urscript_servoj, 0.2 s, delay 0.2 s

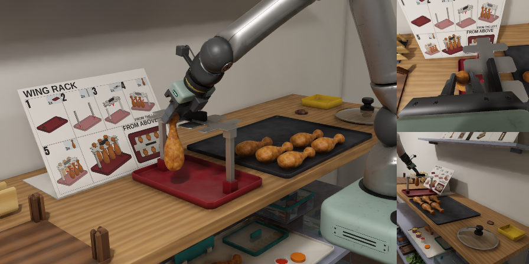R joints -44 13 9 112 -59 41 93, 463 343 202, 68 0 -73, 1 -100 1, 33. Torso joints 489. Camera -421 1143 514, 68 -68 -29, -71 -70 -3
servoj([-0.7645, 0.2246, 0.1573, 1.9628, -1.0299, 0.7235, 1.6257])
rq_move(179)
set_torso([0.489])

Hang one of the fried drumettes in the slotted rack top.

servoj([-0.7391, 0.1801, 0.1387, 2.0346, -1.0485, 0.6792, 1.6286])
rq_move(201)
